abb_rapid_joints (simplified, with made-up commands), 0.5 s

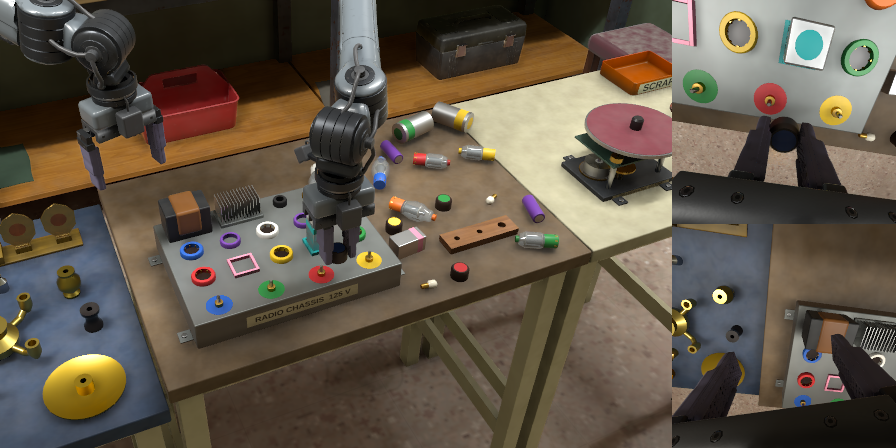R joints -34 30 -34 124 -13 -80 40, 135 -150 199, 0 0 -100, -29 96 0, 94. L joints -2 7 -26 82 -23 -77 47, 352 106 109, 0 0 -100, 1 100 0, 29. Torso joints 723. Base. Camera 1128 -274 880, -69 34 -64, 42 91 2
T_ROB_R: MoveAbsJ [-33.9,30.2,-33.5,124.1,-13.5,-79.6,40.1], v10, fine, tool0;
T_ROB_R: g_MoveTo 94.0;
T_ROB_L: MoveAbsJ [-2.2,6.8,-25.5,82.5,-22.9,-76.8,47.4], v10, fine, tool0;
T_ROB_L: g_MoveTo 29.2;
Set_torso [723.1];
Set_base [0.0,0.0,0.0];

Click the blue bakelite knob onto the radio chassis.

T_ROB_R: MoveAbsJ [-33.9,30.2,-33.4,124.2,-13.5,-79.6,40.0], v10, fine, tool0;
T_ROB_L: MoveAbsJ [5.6,-2.0,-43.2,72.3,-11.6,-77.7,53.8], v300, fine, tool0;
T_ROB_L: g_MoveTo 0.0;
Set_base [-0.1,0.1,0.0];
